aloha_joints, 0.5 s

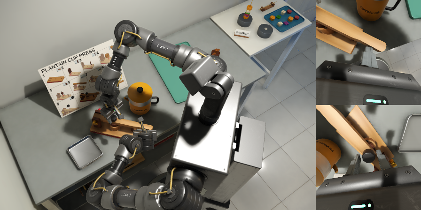R joints 95 16 -128 103 -54 -3 -161, 477 -158 123, 0 0 -100, 41 91 0, 46. L joints 48 5 -93 111 -47 -55 -91, 306 -139 96, 20 -58 -79, -95 -32 -1, 0. Torso joints 888. Base. Camera 119 506 1435, 10 -52 -85, -96 -27 5
[0.841, 0.081, -1.627, 1.944, -0.827, -0.968, -1.597, 0.00, 1.663, 0.275, -2.234, 1.806, -0.934, -0.052, -2.804, 0.42, 0.888, 0.000, 0.000, 0.000]

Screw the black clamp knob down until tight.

[0.841, 0.081, -1.627, 1.943, -0.827, -0.967, -1.597, 0.00, 1.663, 0.276, -2.233, 1.803, -0.936, -0.050, -2.797, 0.00, 0.888, 0.000, 0.000, 0.000]
